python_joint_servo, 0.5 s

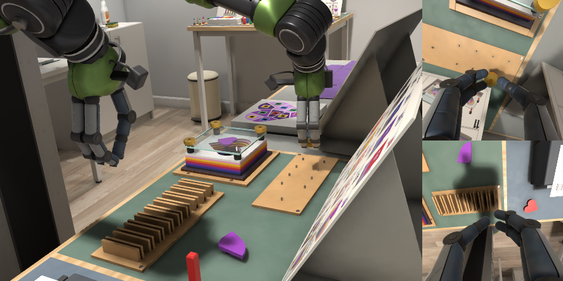R joints 5 -9 106 40 -98 91, 407 -177 171, 0 0 -100, -1 -100 0, 7, tips 0 -13 145, 12 11 146, -12 11 146. L joints -9 25 45 -35 -86 -62, 574 204 70, 3 -4 -100, -20 98 -5, 15, tips 0 16 144, 12 -16 146, -12 -16 146. Torso joints 827. Base. Camera 850 -637 414, -48 80 -36, 87 49 -8
right.servo_j([0.082, -0.155, 1.844, 0.706, -1.705, 1.587])
right.gripper.move(0.007)
right.move_thumb(0.000, -0.013, 0.145)
right.move_index(0.012, 0.011, 0.146)
right.move_middle(-0.012, 0.011, 0.146)
left.servo_j([-0.152, 0.442, 0.792, -0.612, -1.493, -1.077])
left.gripper.move(0.015)
left.move_thumb(0.000, 0.016, 0.144)
left.move_index(0.012, -0.016, 0.146)
left.move_middle(-0.012, -0.016, 0.146)
torso.move(0.827)
base.move(0.000, 0.000, 0.000)

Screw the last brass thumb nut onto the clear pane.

right.servo_j([0.083, -0.156, 1.845, 0.706, -1.705, 1.587])
right.move_thumb(0.000, -0.012, 0.145)
right.move_index(0.012, 0.010, 0.146)
right.move_middle(-0.012, 0.010, 0.146)
left.servo_j([-0.102, 0.447, 0.847, -0.006, -1.949, -0.008])
left.gripper.move(0.001)
left.move_thumb(0.000, 0.009, 0.142)
left.move_index(0.012, -0.010, 0.144)
left.move_middle(-0.012, -0.010, 0.144)
